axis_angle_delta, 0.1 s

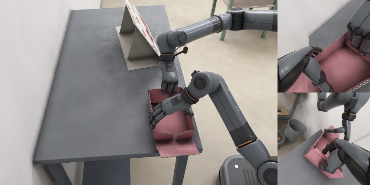R 597 -94 49, 12 13 -98, -23 97 10, 9, tips 17 29 124, 25 64 125, 6 44 75, -13 40 66. L 589 57 61, -3 -1 -100, -98 -19 3, 96, tips 17 34 110, 31 -124 114, 6 -123 121, -20 -123 114. Base. Camera 632 671 845, 9 -69 -72, -100 -9 -3

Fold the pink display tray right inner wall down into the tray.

right position: 0.1 0.0 0.0; gripper: 0.0; thumb: 0.0 0.4 -0.1; index: 0.0 -0.2 0.0; middle: 0.0 0.0 0.0; ring: 0.0 0.0 0.0
left position: -0.1 0.0 -0.7; rotation: 0.21 0.92 -0.33 0.2; thumb: 0.0 -0.3 0.3; index: -0.1 0.5 0.2; middle: 0.0 0.4 0.1; ring: 0.0 0.4 0.2
base: 0.0 0.0 0.0
